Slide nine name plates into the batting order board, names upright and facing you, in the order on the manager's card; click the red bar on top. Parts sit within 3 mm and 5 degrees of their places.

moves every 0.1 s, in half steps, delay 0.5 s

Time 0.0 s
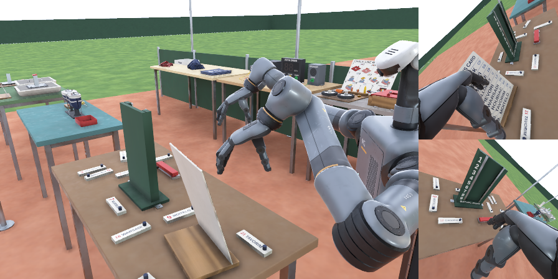C520 R522592550500600500401500517096t517487622i529606624m506607625r482607621e608595589 L521591446500600500598500482096t517513622i529394623m506393625r482393621e563586361

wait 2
Lr501511501
Lr504542495
Lr505563468
Lr504552450
Lr501525456
hold
Lr500501493
Lr500500495
hold
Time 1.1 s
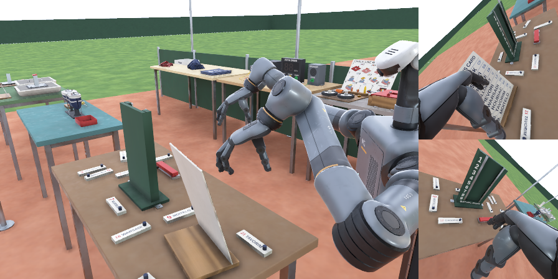C520 R522592549500600500401500517096t517487622i529606624m506607625r482607621e608595589 L521591446500600500598500482096t517513622i529394623m506393625r486435615e563586361

Rr501490501
Rr504458495
Rr505437468
Rr504448448
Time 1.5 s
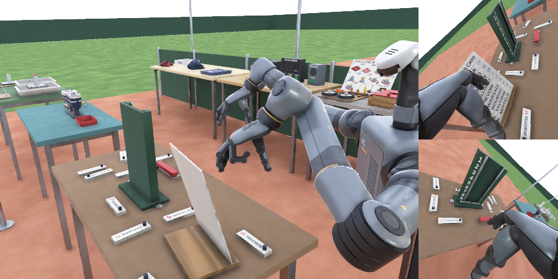C520 R522592549500600500401500517096t517487622i529606624m506607625r482607621e608595589 L521591446500600500598500482096t517513622i529394623m506393625r487460571e563586361

Rr501475453
hold
Rr500500492
hold
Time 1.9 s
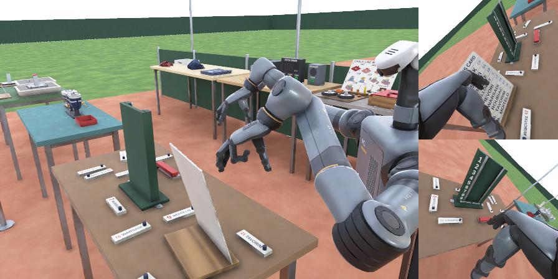C520 R522592549500600500401500517096t517487622i529606624m506607625r483592622e608595589 L521591446500600500598500482096t517513622i529394623m506393625r487460567e563586361

L496498499500502500500
L489494498502506500500
L477486498502512498500
L463480496501518496500
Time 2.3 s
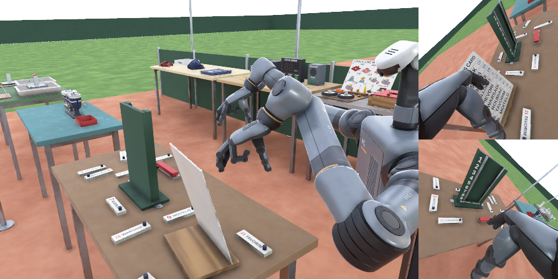C520 R522592549500600500401500517096t517487622i529606624m506607625r487540569e608595589 L521591446500600500598500482096t517513622i529394623m506393625r487460567e563586361

L451472496501524496500
L442462495503530495500
L443456497504532497500
L449456500502532498500
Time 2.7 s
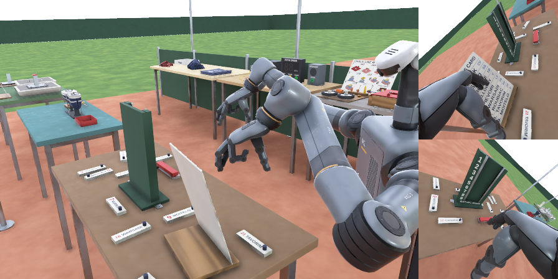C520 R522592550500600500401500517096t517487622i529606624m506607625r487540567e608595589 L519590446500600501598500480096t517513622i529394623m506393625r487460567e563586361

L462456504500532500500
L473456509500532502500
L486458513500532502500
L498460514501530504500
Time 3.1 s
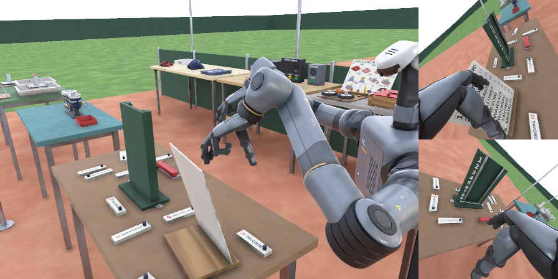C520 R522592550500600500401500517096t517487622i529606624m506607625r487540567e608595589 L509584445504600502593497463096t517513622i529394623m506393625r487460567e561586364

L504466513501524506500
L504472510499518506500
L501476508501514504500
L497480507500510502500
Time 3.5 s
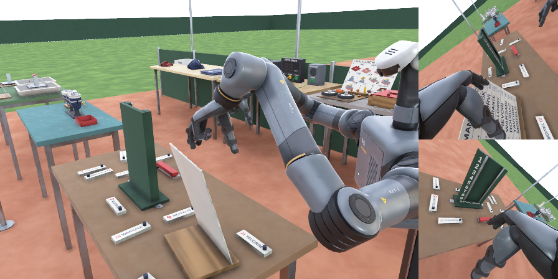C520 R522592550500600500401500517096t517487622i529606624m506607625r487540567e608595589 L500574446505600501581497441096t517513622i529394623m506393625r487460567e555584371

L494486503500506502500
hold
hold
hold
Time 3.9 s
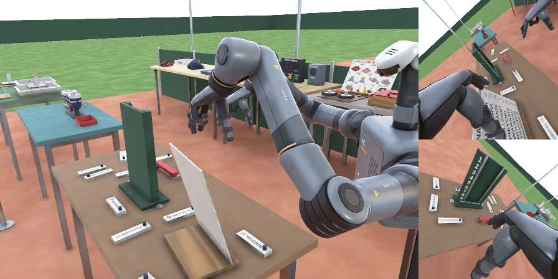C520 R522592550500600500401500517096t517487622i529606624m506607625r487540567e608595589 L500566449501600500568499426096t517513622i529394623m506393625r487460567e553581376

R500494500 L502496500
R500482500e500482500 L500482500e502482498
R500466500e502466500 L500466500e502464498
R502452500e500456500 L502452500e500454500
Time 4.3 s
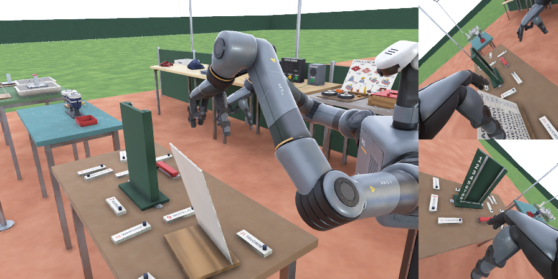C520 R522592550500600500401500517096t517487622i529606624m506607625r487540567e608595589 L500563450500600500564500423096t517513622i529394623m506393625r487460567e552579378

R502448500e498454498 L502448500e499452504
R500452500e498454500 L500452500e498454502
R500454500e500456500 L500456500e500456500
R500458500e500456500 L500458500e500456500
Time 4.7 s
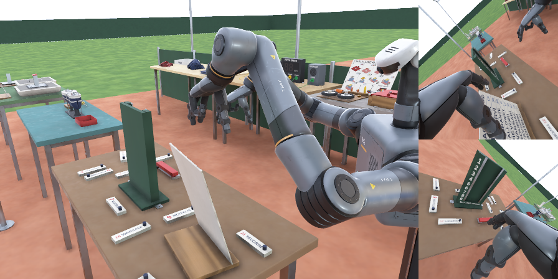C520 R522589550500600500401500517096t517487622i529606624m506607625r487540567e608593589 L499560450500600501564500423096t517513622i529394623m506393625r487460567e552578378

R500462500e502460502 L500462500e502462498
R502476500e506468501 L500476500e501472494
hold
L500500500
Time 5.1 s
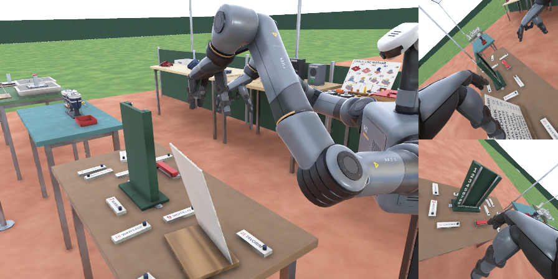C520 R522578550500600500401500517096t517487622i529606624m506607625r487540567e607583589 L500550450500600500564500423096t517513622i529394623m506393625r487460567e551567378

hold
hold
R500498500
B499500500
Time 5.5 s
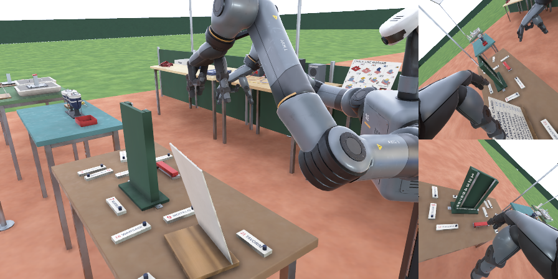C520 R522571550500600500401500517096t517487622i529606623m506607625r487540567e608575589 L500543450500600501564500423096t517513622i529394623m506393625r487460567e552559378

B491500500
B479500500
B467500500
B456500500
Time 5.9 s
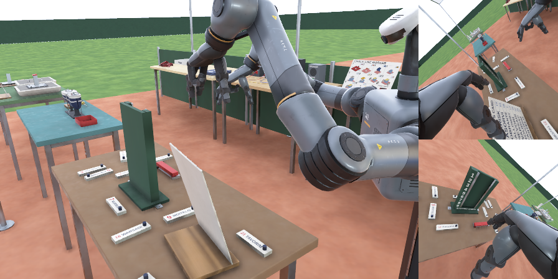C520 R522571550500600500401500517096t517487622i529606623m506607625r487540567e608574589 L500543450500600501564500423096t517513622i529394623m506393625r487460567e552559378

B448500500
B441500500
B438500501
B438500501
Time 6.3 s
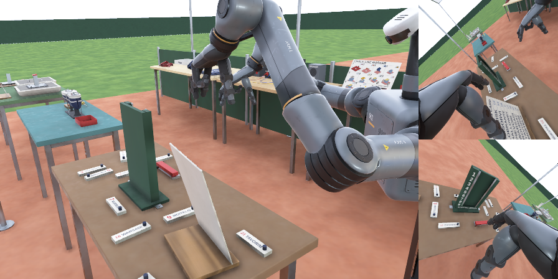C520 R527572549501600500401501517096t517487622i529606623m506607625r487540567e612574588 L504544449501600500564500423096t517513622i529394623m506393625r487460567e556559377

B440500501
B444500500
B452500500
B462500500
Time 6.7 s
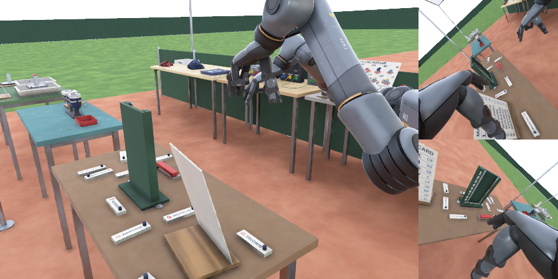C520 R551571544500600500401500517096t517487622i529606623m506607625r487540567e634574584 L529543445500600501564500423096t517513622i529394623m506393625r487460567e578559373

B474500500
B486500500
B497500498
B505500494
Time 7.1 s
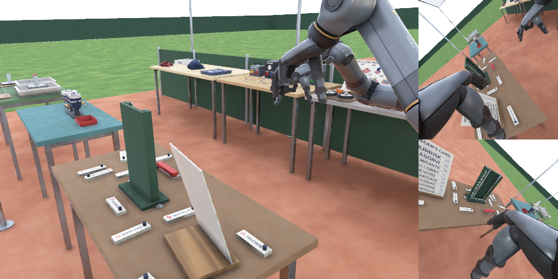C520 R577571540500600500401500517096t517487622i529606623m506607625r487540567e660574580 L555543440500600501564500423096t517513622i529394623m506393625r487460567e604559369

B511500487
B515500479
R501500504 B520499471
L499500504 B524499465
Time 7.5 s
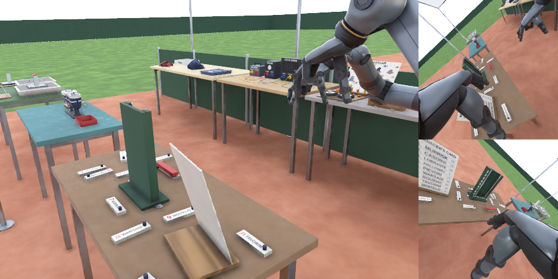C520 R587571538500600500401499517096t517487622i529606623m506607625r487540567e672574578 L565542438500600501564501423096t517513622i529394623m506393625r487460567e616559367

B529499460
B534499456
B538498449
L498500502 B542498443
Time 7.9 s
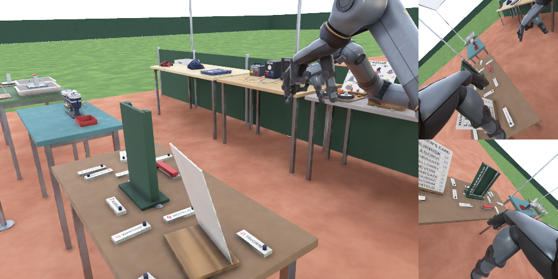C520 R585571544500600500402500521096t517487622i529606623m506607625r487540567e673574580 L559543446500600501561500421096t517513622i529394623m506393625r487460567e610559371

R501502504 L501500506 B545497440
B549497436
B551497432
B554496428
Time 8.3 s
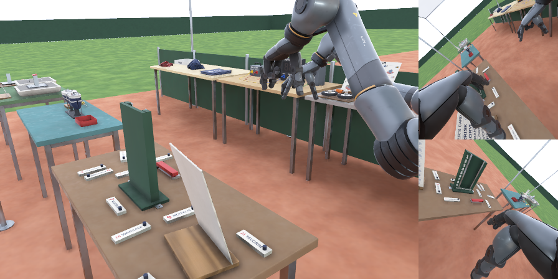C520 R585571563500600500406500534096t517487622i529606623m506607625r487540567e676574586 L546543468500600501550500413096t517513622i529394623m506393625r487460567e588559386

R500500502 L500500502 B557496423
B558496422
B560495421
R502500502 B560495419
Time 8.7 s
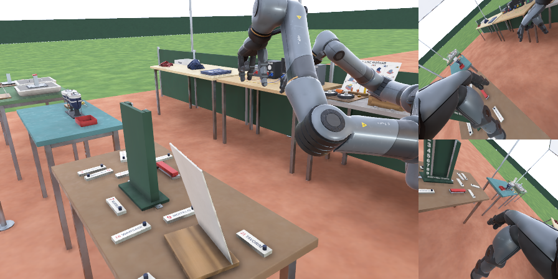C520 R589571591500600500414500551096t517487622i529606623m506607625r487540567e683574595 L532543505500600500532500405096t517513622i529394623m506393625r487460567e559558415

B561495419
B562495420
B561495420
B560495421
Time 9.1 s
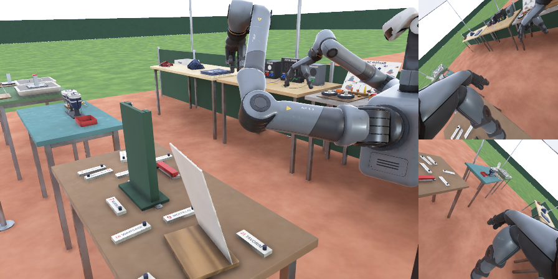C520 R601571622500600500429500570096t517487622i529606623m506607625r487540567e693574605 L526543553501600500509500400096t517513622i529394623m506393625r487460567e530558459

B559495422
B557495424
B556495426
B554496430
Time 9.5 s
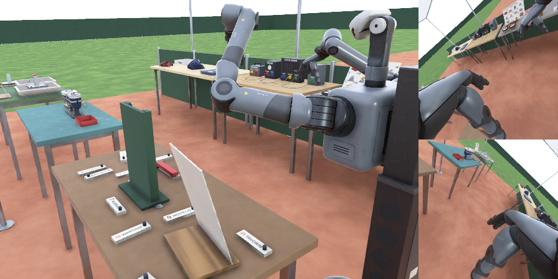C520 R622571653500600500449500586096t517487622i529606623m506607625r487540567e706574612 L531543605501600500483500401096t517513622i529394623m506393625r487460567e512558512

B551496435
B548496437
B544496441
R501498496 B541497447
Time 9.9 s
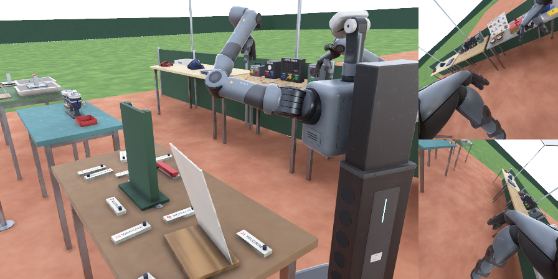C520 R649571675500600500472500596096t517487622i529606623m506607625r487540567e720574615 L549543652501600500459500409096t517513622i529394623m506393625r487460567e507558567

B537497453
L498500498 B533498459
R498498498 B528498466
B524498473
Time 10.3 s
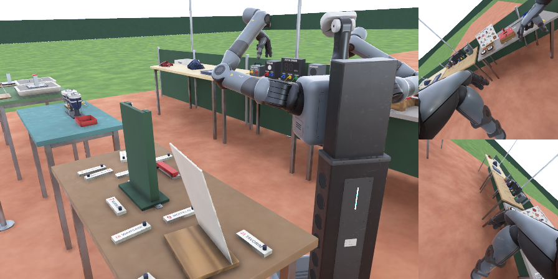C520 R675571690500600500492500600096t517487622i529606623m506607625r487540567e733574616 L573543687501600500441500419096t517513622i529394623m506393625r487460567e514558614

L497498494 B519499480
B514499486
R496498499 B509499492
L495498497 B504499495
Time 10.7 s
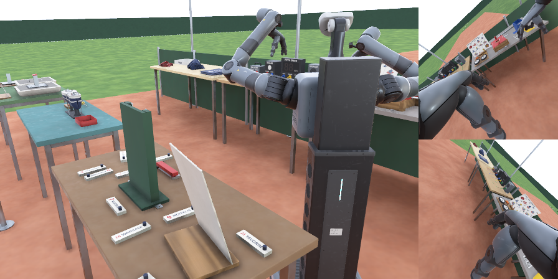C520 R696571696500600500508500600096t517487622i529606623m506607625r487540567e742574613 L595543709500600500429500429096t517513622i529394623m506393625r487460567e527558648

B501499500
B502499503
B504499507
B506499513
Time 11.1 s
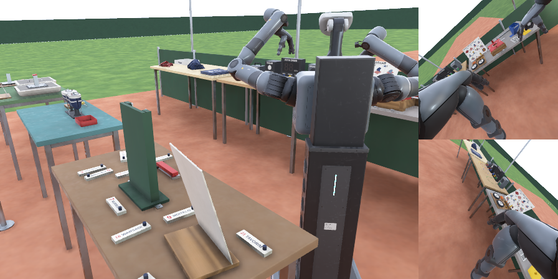C520 R706571698500600500514500599096t517487622i529606623m506607625r487540567e747574613 L605543718500600500425500434096t517513622i529394623m506393625r487460567e534559663

B508499519
B510499524
R498500500 B511499530
R498500500 L498500500 B513500535
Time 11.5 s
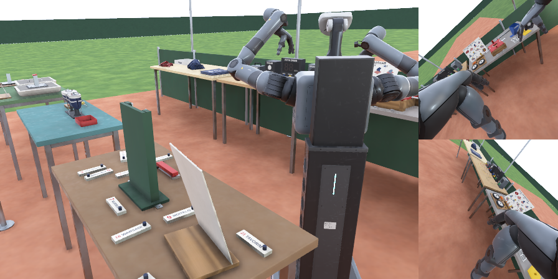C520 R705571699500600500514500599096t517487622i529606623m506607625r487540567e747574615 L604543719501600500425500434096t517513622i529394623m506393625r487460567e534559665

B515500540
R498500502 B516500544
L498500500 B518500549
R498500500 B520501554
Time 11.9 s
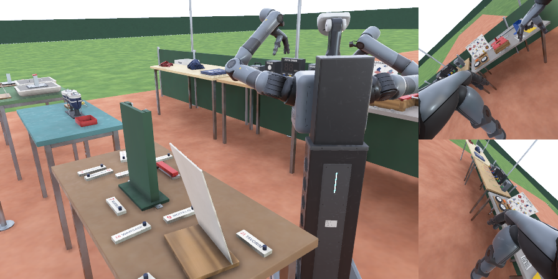C520 R699571707500600500509500600096t517487622i529606623m506607625r487540567e746574623 L598543722500600500428500430096t517513622i529394623m506393625r487460567e531559664

B522501560
B523501564
L496502501 B525502567
B526502571
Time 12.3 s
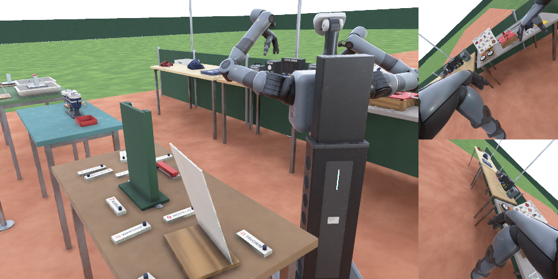C520 R686571721500600500499500600096t517487622i529606623m506607625r487540567e741574641 L583543725500600500436500423096t517513622i529394623m506393625r487460567e523559661

B528502573
B529503575
R498500500 B530503578
B531504580
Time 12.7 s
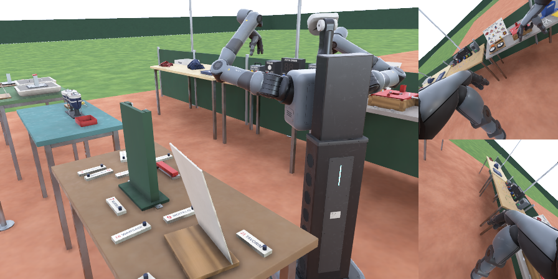C520 R664571739500600500484500599096t517487622i529606623m506607625r487540567e731574666 L562543727500600500448500415096t517513622i529394623m506393625r487460567e512559656

R498498498 B532504580
R498498498 B533504581
B534504581
B535504582
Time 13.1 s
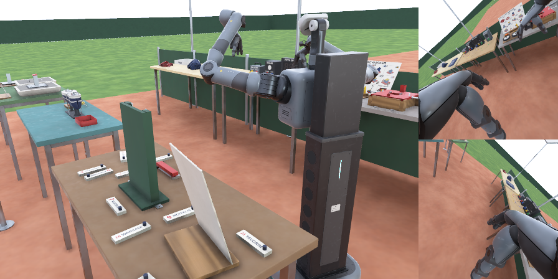C520 R631571756500600500465500594096t517487622i529606623m506607625r487540567e712574698 L533543724500600500466500406096t517513622i529394623m506393625r487460567e499559645

L498500498 B536505582
B537505583
B537505583
B537505581
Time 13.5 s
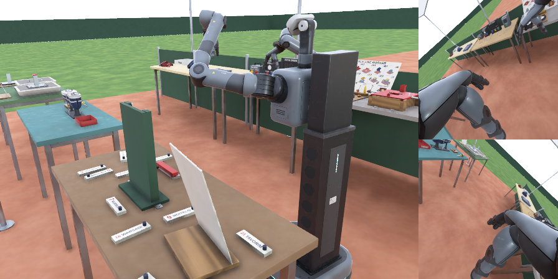C520 R589571767500600500444500583096t517487622i529606623m506607625r487540567e681574729 L501543713500600500489500401096t517513622i529394623m506393625r487460567e487559628

B537505581
B537505581
B537504581
B538504581
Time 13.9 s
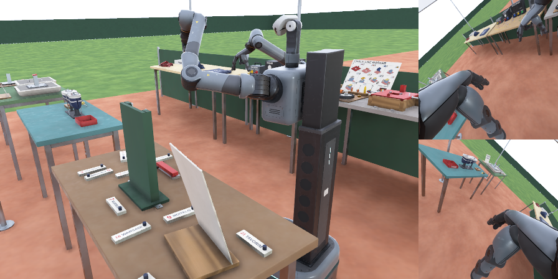C520 R541571768500600500424500565096t517487622i529606623m506607625r487540567e640574755 L470543694500600500515500401096t517513622i529394623m506393625r487460567e478559608

B538504583
B537505583
B536505582
B536504579
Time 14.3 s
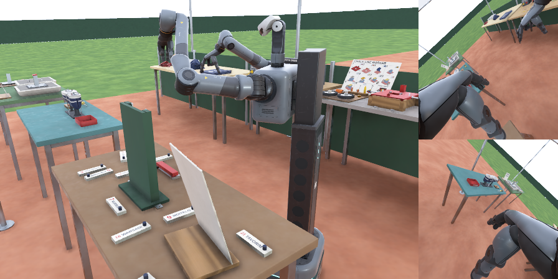C520 R493571756500600500410500543096t517487622i529606623m506607625r487540567e592574769 L444543666500600500540500408096t517513622i529394623m506393625r487460567e475559585

B536504576
L502498502 B536504577
B534504575
B534504572
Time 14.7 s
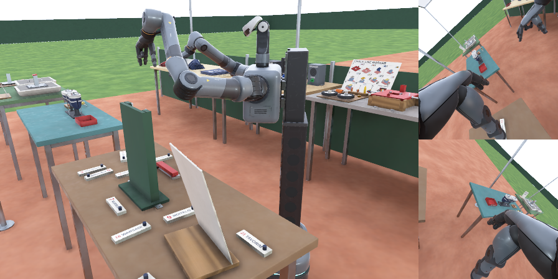C520 R448571732500600500402500518096t517487622i529606623m506607625r487540567e541574771 L426543632500600500563500423096t517513622i529394623m506393625r487460567e477559563

B533504569
B532503567
B531503565
B531503562
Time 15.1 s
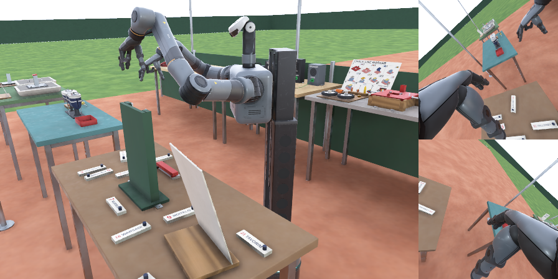C520 R414571698500600500400500492096t517487622i529606623m506607625r487540567e493574760 L418543596500600500581500442096t517513622i529394623m506393625r487460567e485559541

B530503560
B529502557
R502500502 B526502553
R503498504 L503498504 B525502552
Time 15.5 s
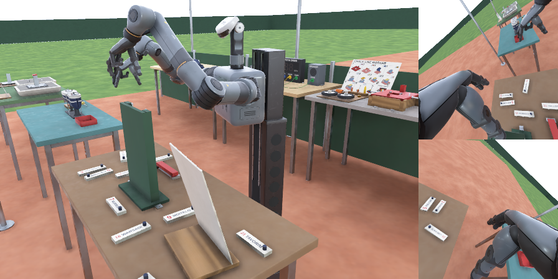C520 R391571659500600500405500468096t517487622i529606623m506607625r487540567e452574738 L419543560500600501593500463096t517513622i529394623m506393625r487460567e497559524

B524502551
B523502547
B522501543
R500500502 B521501541
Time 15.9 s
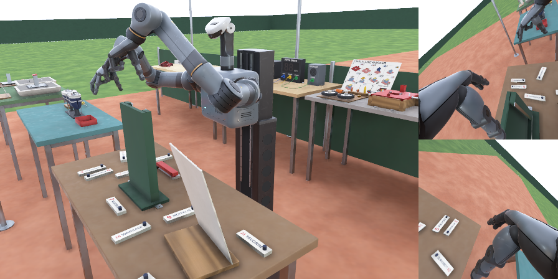C520 R378571621500600500414500449096t517487622i529606623m506607625r487540567e420574710 L426543530500600501599500483096t517513622i529394623m506393625r487460567e511559512

B519501539
B518501538
B516501534
L500500500 B514501530
